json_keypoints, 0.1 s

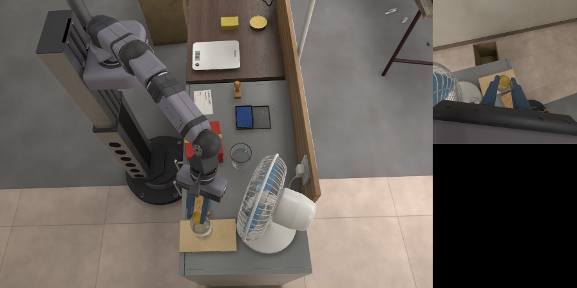R 356 -576 234, -19 -41 -89, -91 40 1, 30. Camera 465 -804 1162, -5 45 -89, 100 -1 -6
{"arm": {"points": [378.4, -526.4, 340.7, 379.0, -585.8, 233.4, 332.9, -565.4, 233.7]}}

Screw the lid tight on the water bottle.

{"arm": {"points": [378.2, -526.7, 341.0, 365.8, -579.7, 233.6, 347.5, -571.6, 233.6]}}
